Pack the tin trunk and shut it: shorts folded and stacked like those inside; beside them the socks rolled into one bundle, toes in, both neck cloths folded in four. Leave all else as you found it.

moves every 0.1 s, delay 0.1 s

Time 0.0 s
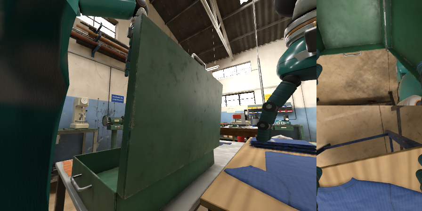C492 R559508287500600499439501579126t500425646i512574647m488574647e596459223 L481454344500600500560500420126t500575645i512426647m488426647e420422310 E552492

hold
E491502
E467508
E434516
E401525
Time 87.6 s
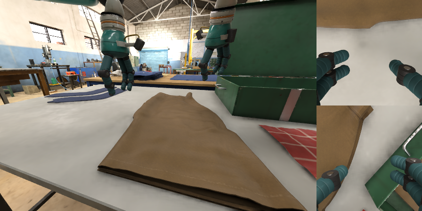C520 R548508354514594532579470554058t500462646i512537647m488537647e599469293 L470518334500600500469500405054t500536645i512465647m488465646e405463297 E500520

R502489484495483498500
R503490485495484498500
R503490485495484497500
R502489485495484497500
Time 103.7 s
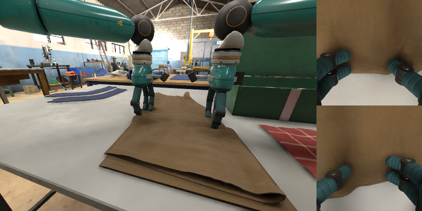C520 R539538321500600501531499595047t500466645i512530646m488530646e606479288 L488538337500600501469501405050t500534646i512467646m488467647e421474302 E500520

Lt500483496i500512498m500512498
Rt500501500 Lt500484496i500512497m500513497
Rt500498500i500503500m500503500 Lt500491498i500508499m500508499
Lt500501500i500501500m500501500
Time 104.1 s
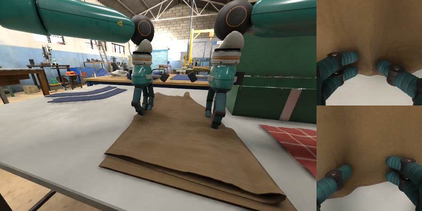C520 R539538321500600501531499595046t500467645i512530646m488530646e606479288 L487538337500600501469501405022t500518642i512478644m488479644e421474302 E500520

Rt500497500 Lt500511503i500492502m500492502
Lt500517503i500488502m500488502
Lt500514503i500489502m500489502
Li500492501m500492501
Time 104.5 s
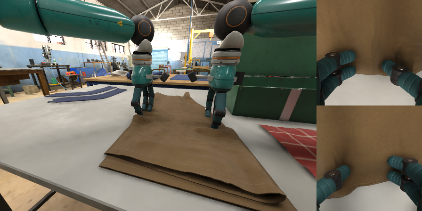C520 R539538321500600501531499595050t500465645i512532646m488532646e606479288 L488538337500600501469501405039t500529645i512472646m488472646e421474302 E500520

Lt500505501i500494501m500494501
Lt500504500i500495500m500495500
Rt500497500i500503500m500503500 Lt500506500i500493500m500493500
Lt500505500
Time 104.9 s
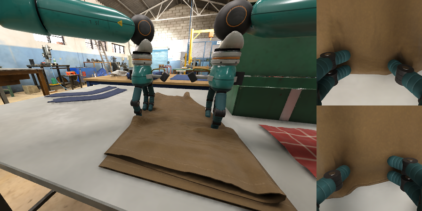C520 R539538321500600501531499595051t500465645i512532646m488533646e606479288 L488538337500600501469501405052t500535645i512466647m488466647e421474302 E500520

Rt500494500i500505500m500505500 Lt500507500i500492500m500492500
Lt500506500
Rt500495500 Lm500495500
Rt500496501 Lt500501500i500498500m500498500
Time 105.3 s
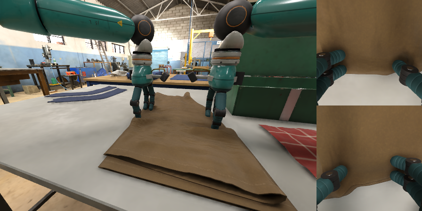C520 R539538321500600501531499595059t500461645i512537646m488537646e606479288 L488538337500600501469501405065t500541645i512459646m488460646e421474302 E500520

Lt500493500i500505500m500505500
Lt500485498i500511499m500511499
Rt500499500 Lt500479496i500516498m500516498
Lt500485497
Rt500502500i500498500m500498500 Lt500492499i500508499m500509499
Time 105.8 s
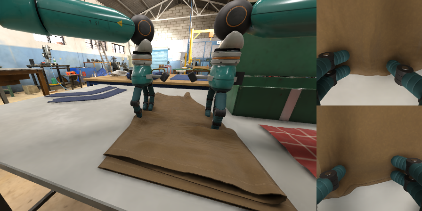C520 R539538321500600501531499595062t500459646i512537646m488537646e606479288 L487538337500600501469501405043t500529644i512468646m488469646e421474302 E500520

Rt500506499i500495500m500495500 Lt500498501i500504500m500505500
Rt500507499i500494500m500494500 Lt500500501i500502501m500502501
Rt500504500i500497500m500497500 Lt500505501i500497501m500496501
Rt500498500i500503500m500503500 Lt500513502i500490502m500488502
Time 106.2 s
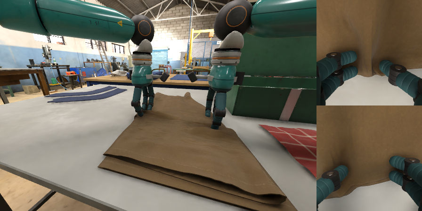C520 R539538321500600501531499595054t500463645i512534646m488534646e606479288 L488538337500600501469501405029t500522643i512476645m488477645e421474302 E500520

Rt500494500i500507500m500507500 Lt500518502i500485501m500484501
Ri500507500 Li500486501m500485501
Lt500509500i500488500m500488500
Lt500505500i500491500m500491500
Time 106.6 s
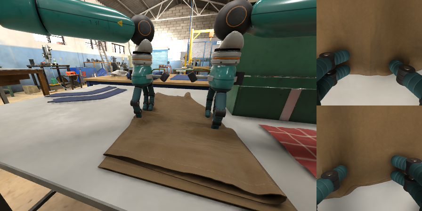C520 R539538321500600501531499595061t500460645i512538646m488538646e606479288 L488538337500600501469501405057t500538646i512464647m488464647e421474302 E500520

hold
Rt500495501i500503500m500503500 Lt500503500i500494500m500493500
hold
Rt500495500m500503500 Lt500502500
